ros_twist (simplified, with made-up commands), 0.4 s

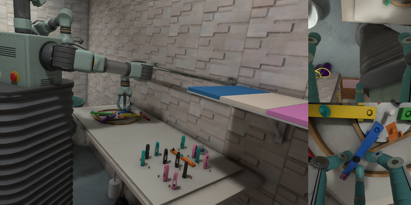R 515 -252 886, -2 -5 -100, 4 100 -5, 26, tips 0 -24 147, 17 11 146, -16 10 147. L 326 54 1166, 0 0 -100, 0 -100 0, 142, tips 0 82 147, 71 -41 147, -71 -41 147. Base. Camera -641 -867 1279, 91 33 -25, 36 -93 10

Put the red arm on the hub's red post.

right_twist: {linear: {x: 0.019, y: -0.131, z: 0.030}, angular: {x: -0.12, y: -0.28, z: -0.14}}
right_gripper: {position: 0.039}
right_thumb: {thumb_x: 0.000, thumb_y: -0.004, thumb_z: -0.001}
right_index: {index_x: 0.009, index_y: 0.004, index_z: 0.000}
right_middle: {middle_x: -0.009, middle_y: 0.005, middle_z: 0.000}
left_twist: {linear: {x: 0.000, y: 0.000, z: 0.000}, angular: {x: 0.00, y: 0.00, z: 0.00}}
left_gripper: {position: 0.142}
left_thumb: {thumb_x: 0.000, thumb_y: 0.000, thumb_z: 0.000}
left_index: {index_x: 0.000, index_y: 0.000, index_z: 0.000}
left_middle: {middle_x: 0.000, middle_y: 0.000, middle_z: 0.000}
cmd_vel: {linear: {x: 0.000, y: 0.000}, angular: {z: 0.000}}
